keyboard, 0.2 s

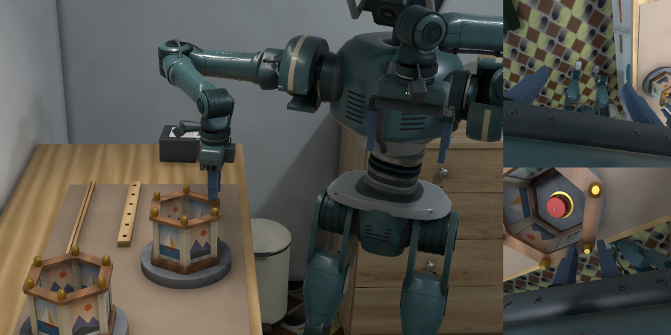R -68 755 1508, 0 100 0, 12 0 99, 30. L 272 495 1159, 0 100 0, -93 0 38, 110. Base. Camera 934, 1 42 91, 100 -2 0

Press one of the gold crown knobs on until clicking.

R> r21
